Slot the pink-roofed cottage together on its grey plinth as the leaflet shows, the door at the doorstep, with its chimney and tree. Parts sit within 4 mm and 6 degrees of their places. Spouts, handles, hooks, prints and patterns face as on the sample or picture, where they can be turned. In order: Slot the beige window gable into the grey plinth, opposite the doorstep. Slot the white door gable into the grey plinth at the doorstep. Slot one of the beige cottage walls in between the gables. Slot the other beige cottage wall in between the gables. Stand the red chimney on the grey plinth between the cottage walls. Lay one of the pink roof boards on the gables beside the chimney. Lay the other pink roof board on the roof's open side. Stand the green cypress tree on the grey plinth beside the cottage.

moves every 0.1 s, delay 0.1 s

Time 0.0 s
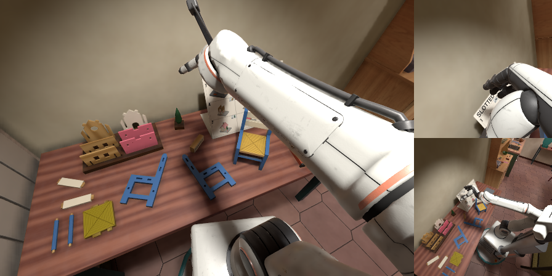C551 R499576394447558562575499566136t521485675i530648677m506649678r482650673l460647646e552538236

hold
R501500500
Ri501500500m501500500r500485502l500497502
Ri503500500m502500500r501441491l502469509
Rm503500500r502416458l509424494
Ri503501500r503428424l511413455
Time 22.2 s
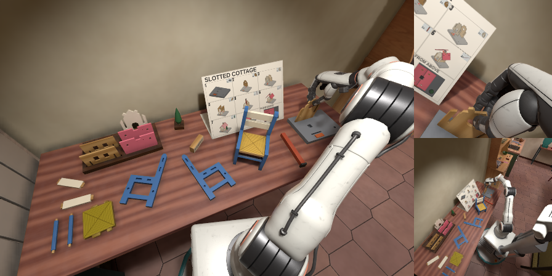C551 R629646429497599513466486593002t521554676i534577678m509577678r485561580l469560572e580559316

hold
Rt501511496i499495498m500494497
Rt500504499i500498499m500498499
Rt500499500i500501500m500501500r501500500l499500500
Rt500499500i500501500
Rt500498500i500502500m500502500
Rt500498500i500502500m500502500
Rt500495500i500506500m500507500r499499502l501499502
Rm500506500r500496505l501499504
Rt501498500m500504500r500497508l502497507
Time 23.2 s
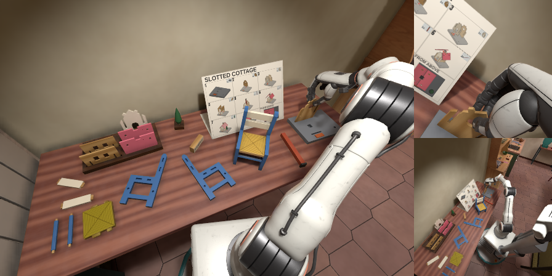C551 R628646429497599513466486593014t521548676i534583678m509584678r486559582l468559574e580559316

Rr500499505l501499504
Ri500501500r500500504l501498507
Rr500500503
Rl501498504
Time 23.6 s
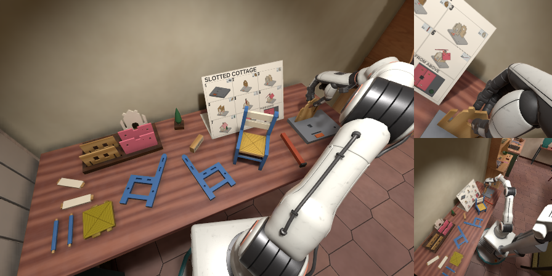C551 R628646429497599513466486593015t521548676i534584678m509585678r486558588l469556581e580559316

Rr500500503l501500502
Rr500500503l501500502
hold
Rr500500503
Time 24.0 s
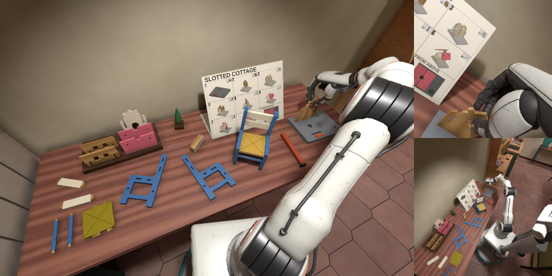C551 R628646429497599513466486593015t521548676i534585678m509585678r486557592l470556584e580559316

R499493499
R500483498t500499500i500501500m500501500
R499471498t500497500i500503500m500504500
R498461498i500503500
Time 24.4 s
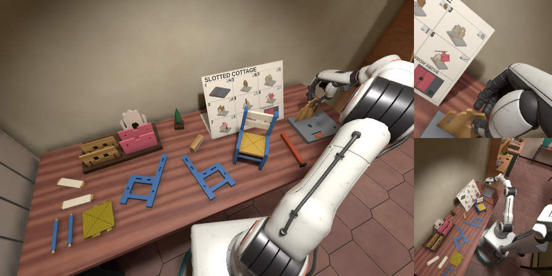C551 R629641429497599514466486593016t521548676i534585678m509585678r486557594l470556585e580558315

R486459501502499498500
R468464503504498495500t500499500
R454469504505498494500
R450471503505498495500
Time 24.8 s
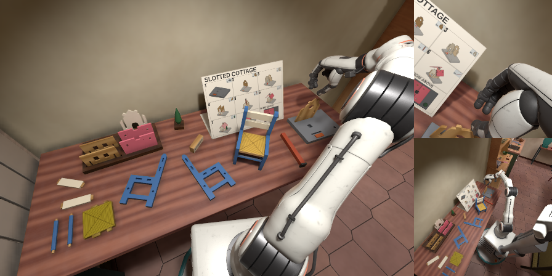C551 R617624431502598519464483592022t521545676i534588678m509589678r486557594l470556585e570549310

R451475501505497497500
R450477500504498498500
R449479498503498498500
R448481496502498499500
